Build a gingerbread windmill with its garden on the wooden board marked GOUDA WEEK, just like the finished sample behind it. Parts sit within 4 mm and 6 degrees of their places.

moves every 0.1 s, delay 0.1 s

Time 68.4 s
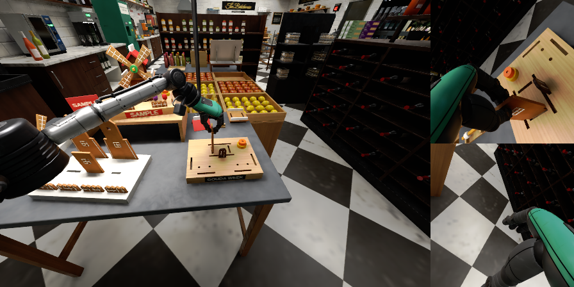C539 R620539288500600501557499582096t515488623i521606624m504606625r487607622l472604602e616520188 L500576366505598521401507489002t514463624i523447625m507446625r490457556l478459551e425541290 E496530

hold
hold
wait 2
L499498500
L499496500
hold
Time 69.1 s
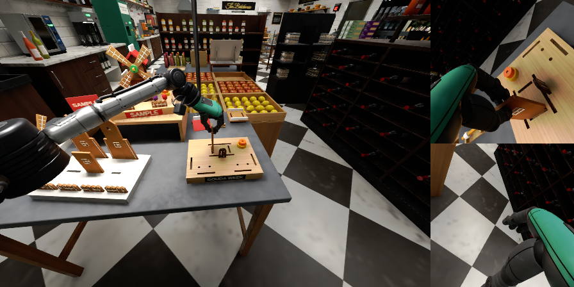C539 R620539288500600501557499582096t515488623i521606624m504606625r487607622l472604602e616520188 L500576365504598520401507490002t515463624i524447625m507446625r490457556l478459551e425541290 E496530

hold
hold
hold
L501500500500498500500
L501500500500496501500
L500501499
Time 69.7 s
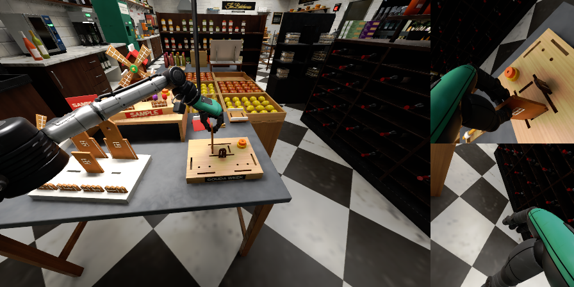C539 R620539288500600501557499582096t515488623i521606624m504606625r487607622l472604602e616520188 L500575366504598521401507489002t515463624i525447625m507446625r490457556l478459551e425540290 E496530

L500502499
L500504500500499500500
L500504500
L500505500
L500505500
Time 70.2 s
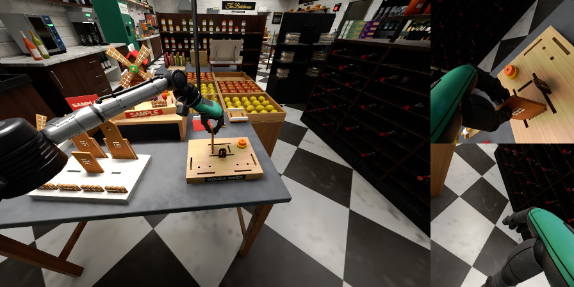C539 R620539288500600501557499582096t515488623i521606624m504606625r487607622l472604602e616520188 L500577365503598520401506485002t515463624i525447625m507446625r490457556l478459551e424541289 E496530

L500505500
L500504499
L500504499
L499504500
L500503500
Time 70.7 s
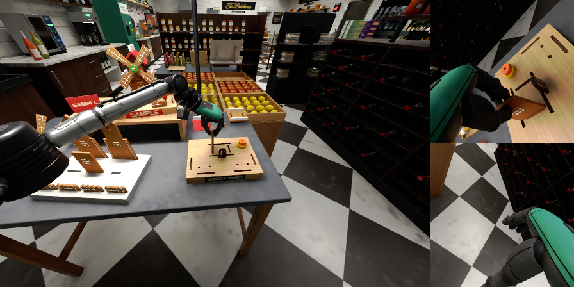C539 R620539288500600501557499582096t515488623i521606624m504606625r487607622l472604602e616520188 L500579365503598520401506485002t515463624i525447625m507446625r490457556l478459551e424542289 E496530

L500501500
hold
Lt503485495i497508497
Lt503488496i498506498m499505498
Lt501496499i500502499m500502499
Lt500501500i501500500m500499500
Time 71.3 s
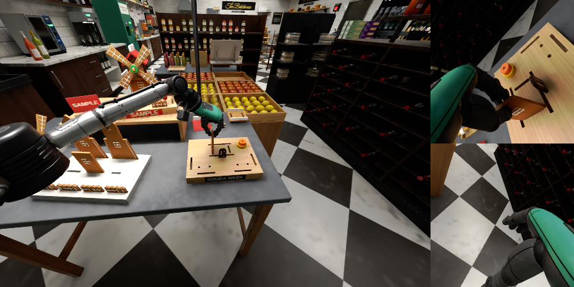C539 R620539288500600501557499582096t515488623i521606624m504606625r487607622l472604602e616520188 L500580366503598521401506485002t515463624i524446626m506445625r490457556l478459551e424542289 E496530

Lt500501500i500499500m500499500
Lt500502500i500498500m500498500
Lt500502500i500497500m500497500
Lt500505500i500493500m500494500r500501501l500501501
Lt501503500r500501502l501502503
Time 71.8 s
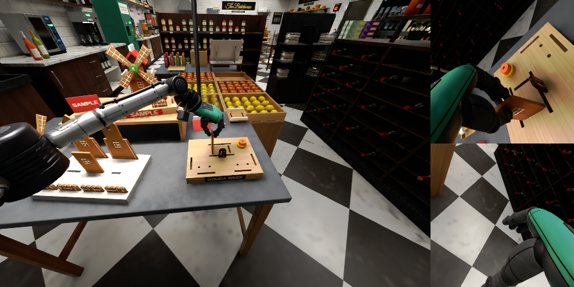C539 R620539288500600501557499582096t515488623i521606624m504606625r487607622l472604602e616520188 L500580365502598520401506485008t514466625i525444626m507443625r490457556l478459551e424542289 E496530

Lt501501500m500497500r500502506l500502505
Li499499500r500501504
Lr500501506
Lr500501505l501500502
hold
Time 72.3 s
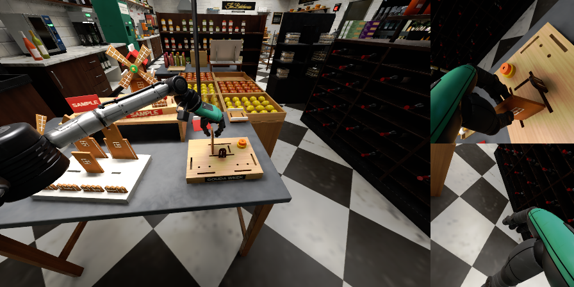C539 R620539288500600501557499582096t515488623i521606624m504606625r487607622l472604602e616520188 L500580365503598520401506485016t515469625i524438626m507438625r490459562l478461556e424542289 E496530

Ll500500502
Ll500500502
hold
hold
L500490500t500505500i500495500m500495500
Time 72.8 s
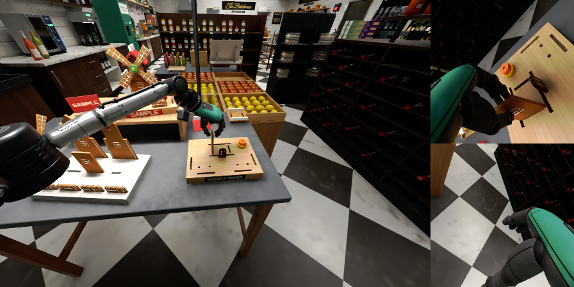C539 R620539288500600501557499582096t515488623i521606624m504606625r487607622l472604602e616520188 L500580365503598520401506485016t515469625i524438626m507438625r490460566l479461559e424542289 E496530

L498480500t500506500i500493500m500494500
L493472498
L486470495500499500500
L473473489500495500500e473486490
L461478485500490500500e460487482
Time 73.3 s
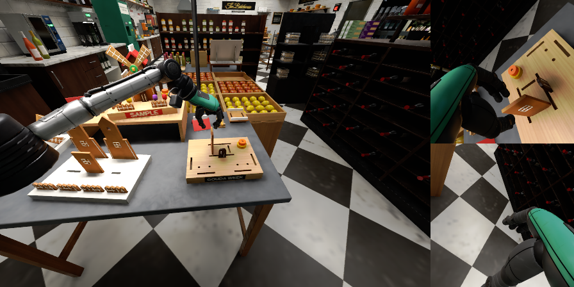C539 R620539288500600501557499582096t515488623i521606624m504606625r487607622l472604602e616520188 L496569364502598521401506484028t515474625i524431626m507432625r490460566l479461559e422538289 E496530

L450486481499485500500
L444491479499482501500
L442495479499479501500
L442496479499477501500
L442498480499475501500e462494460
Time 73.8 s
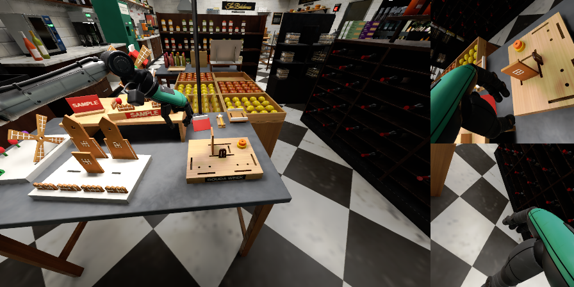C539 R620539288500600501557499582096t515488623i521606624m504606625r487607622l472604602e616520188 L472563355496598521409505458028t515474625i524431626m507432625r490460566l479461559e399535275 E496530

L441499480499474501500e467494459
L441501480499473501500e471497458
L441501481499473501500
L441504482498472501500
L441505484498472501500
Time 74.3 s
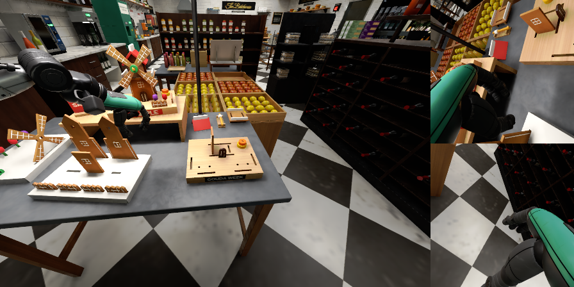C539 R620539288500600501557499582096t515488623i521606624m504606625r487607622l472604602e616520188 L441563344487598515438504421028t515474625i524431626m507432625r490460566l479461559e382533253 E496530

L440508486498474500500
L440511489499476500500
L445514493499479501500
L451515496499482501500
L459515499499487501500
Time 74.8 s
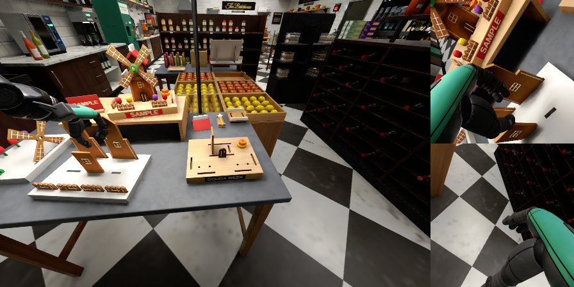C539 R620539288500600501557499582096t515488623i521606624m504606625r487607622l472604602e616520188 L407568337482598505482502402028t515474625i524431626m507432625r490460566l479461559e376535237 E496530

L467514500499490501500
L477512500500494501500
L484509500500497500500
L492505500
hold
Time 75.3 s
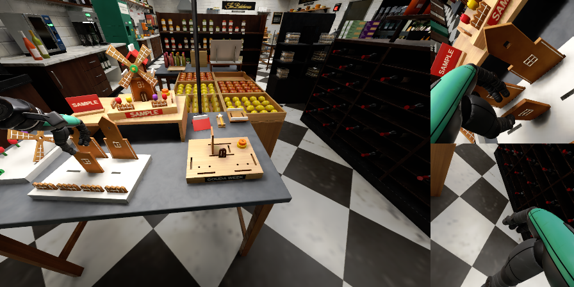C539 R620539288500600501557499582096t515488623i521606624m504606625r487607622l472604602e616520188 L394574337481598502495501400028t515474625i524431626m507432625r490460566l479461559e375536232 E496530

hold
hold
L500507500t500494500i500506500m500505500
L500515500
L500519500500499500500t500494500i500506500m500505500
L500515500t500495500i500506500m500505500
